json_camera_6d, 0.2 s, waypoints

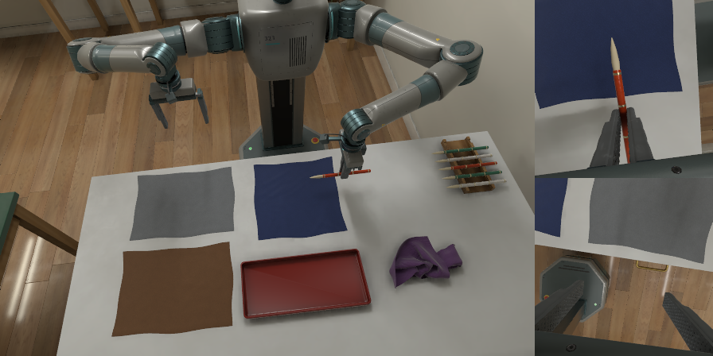R -276 -192 1134, 6 51 86, -99 12 -1, 128. L 263 -17 1149, 6 50 86, -10 -86 51, 11. Base. Camera 1934, -6 -51 -86
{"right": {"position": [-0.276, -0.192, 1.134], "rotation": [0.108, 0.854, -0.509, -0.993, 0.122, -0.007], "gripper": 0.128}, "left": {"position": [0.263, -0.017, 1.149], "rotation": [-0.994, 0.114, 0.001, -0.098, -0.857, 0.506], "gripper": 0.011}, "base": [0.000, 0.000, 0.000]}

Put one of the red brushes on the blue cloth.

{"right": {"position": [-0.276, -0.192, 1.134], "rotation": [0.108, 0.854, -0.509, -0.993, 0.122, -0.007], "gripper": 0.128}, "left": {"position": [0.211, 0.001, 1.147], "rotation": [-0.994, 0.111, -0.004, -0.097, -0.855, 0.510], "gripper": 0.007}, "base": [0.000, 0.000, 0.000]}
